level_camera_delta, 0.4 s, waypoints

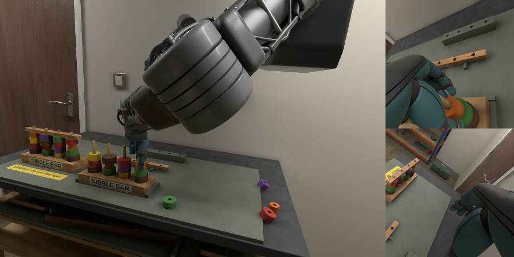R -143 -2 954, 0 100 0, -96 0 26, 96, tips 15 -12 123, 21 106 124, 4 106 125, -13 107 122. L -150 291 675, 2 100 0, 25 0 -97, 40, tips 15 -19 124, 24 -74 125, 6 -74 125, -10 -41 60. Base. Camera 400, 2 23 97, 100 -7 0

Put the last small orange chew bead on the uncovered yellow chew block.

L511474499500500500501t500500500i499499500m500500500r500501506 B500500500
